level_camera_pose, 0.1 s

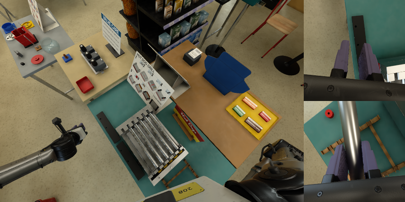R 189 727 -267, -56 82 -15, -25 1 97, 25. L -391 643 93, -24 78 57, 92 0 39, 20. Base. Head -17 69. Camera 942, 0 93 36, 100 0 0
R547682183444582485475501597025 L402661273476578557592500539020 B500500500 E500500

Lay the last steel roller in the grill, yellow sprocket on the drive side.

R537681192443582496492500600000
